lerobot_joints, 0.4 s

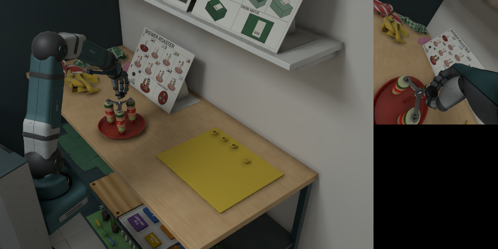R joints -18 17 110 17 -1, 581 188 186, 0 -1 -100, 95 32 0, 27, tips 15 26 124, 24 68 125, 6 68 125. Torso joints 659. Base. Camera -461 -941 1081, 66 49 -57, 60 -80 0
{"j1.pos": -18.3, "j2.pos": 16.8, "j3.pos": 109.9, "j4.pos": 16.5, "j5.pos": -0.5, "grip.pos": 29, "thumb_x.pos": 15.1, "thumb_y.pos": 25.5, "thumb_z.pos": 124.3, "index_x.pos": 24.4, "index_y.pos": 68.2, "index_z.pos": 125.5, "middle_x.pos": 6.0, "middle_y.pos": 67.6, "middle_z.pos": 124.9, "t1.pos": 659.4, "forward.pos": 0.0, "left.pos": 0.0, "turn_left.pos": 0.0}

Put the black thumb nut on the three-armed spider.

{"j1.pos": -19.8, "j2.pos": 18.5, "j3.pos": 110.1, "j4.pos": 14.3, "j5.pos": 0.4, "grip.pos": 13, "thumb_x.pos": 15.9, "thumb_y.pos": 30.9, "thumb_z.pos": 123.3, "index_x.pos": 23.6, "index_y.pos": 65.1, "index_z.pos": 124.9, "middle_x.pos": 6.0, "middle_y.pos": 66.3, "middle_z.pos": 124.9, "t1.pos": 659.4, "forward.pos": 0.0, "left.pos": 0.0, "turn_left.pos": 0.0}
